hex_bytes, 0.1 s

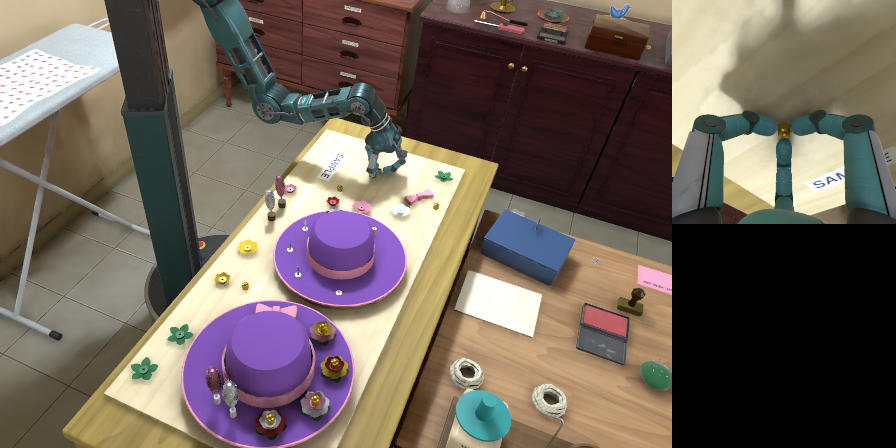R 174 989 1300, 0 100 0, -100 0 1, 20, tips 0 -18 136, 16 9 136, -16 9 136. Base. Camera 1001, 4 68 74, 100 -5 0

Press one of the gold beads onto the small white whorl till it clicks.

800800800800800800DC7800800800800800800800800800800800800
